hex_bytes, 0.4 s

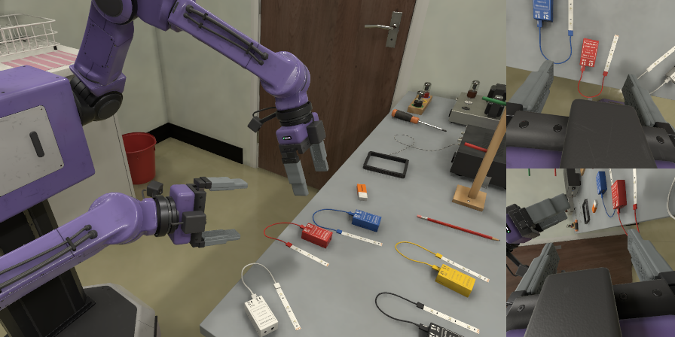R -31 420 508, 86 26 43, -13 94 -30, 94. L 122 398 588, 29 94 -18, -53 0 -85, 94. Camera 558, 0 54 84, 100 -1 0

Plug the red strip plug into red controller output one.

done
